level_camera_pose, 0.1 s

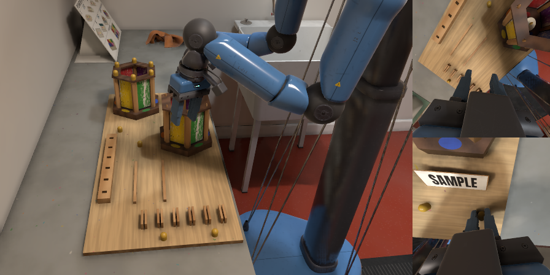R -51 697 1274, -13 99 -5, -39 0 92, 16. L -35 505 801, -15 99 4, 78 9 61, 42. Base. Camera 726, 3 58 82, 100 -4 0
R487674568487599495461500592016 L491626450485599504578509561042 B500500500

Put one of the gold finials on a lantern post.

R487673569487599495462500592000
